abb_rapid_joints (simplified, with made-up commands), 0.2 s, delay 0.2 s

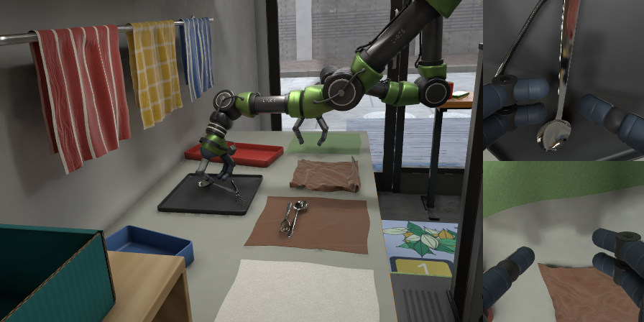R joints -11 -11 118 -10 -68 -164, 450 -154 63, 0 0 -100, -100 8 0, 50, tips 0 -34 145, 12 33 147, -12 33 146. L joints -9 36 52 -39 -73 -107, 703 204 37, 0 0 -100, 54 84 0, 23, tips 0 20 129, 12 -19 130, -12 -20 130. Torso joints 633. Base. Camera 323 1333 515, 24 -91 -33, -97 -23 -6
T_ROB_R: MoveAbsJ [-11.0,-11.3,118.2,-10.1,-67.9,-163.5], v10, fine, tool0;
T_ROB_R: g_MoveTo 49.8;
T_ROB_R: Set_thumb [0.0,-34.1,145.3];
T_ROB_R: Set_index [11.5,32.8,146.7];
T_ROB_R: Set_middle [-11.5,32.8,146.4];
T_ROB_L: MoveAbsJ [-8.8,35.7,52.1,-38.7,-73.3,-107.2], v10, fine, tool0;
T_ROB_L: g_MoveTo 22.6;
T_ROB_L: Set_thumb [0.0,20.1,128.8];
T_ROB_L: Set_index [11.5,-19.2,130.4];
T_ROB_L: Set_middle [-11.5,-20.0,130.3];
Set_torso [632.9];
Set_base [0.0,0.0,0.0];

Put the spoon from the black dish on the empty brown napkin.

T_ROB_R: g_MoveTo 50.4;
T_ROB_R: Set_thumb [0.0,-34.5,145.3];
T_ROB_R: Set_index [11.5,33.1,146.8];
T_ROB_R: Set_middle [-11.5,33.2,146.5];
T_ROB_L: MoveAbsJ [-7.4,37.7,47.9,-34.8,-71.9,-108.1], v100, fine, tool0;
T_ROB_L: g_MoveTo 22.0;
T_ROB_L: Set_thumb [0.0,20.2,130.0];
T_ROB_L: Set_index [11.5,-19.6,130.1];
T_ROB_L: Set_middle [-11.5,-19.5,130.2];
Set_base [0.2,0.0,0.0];
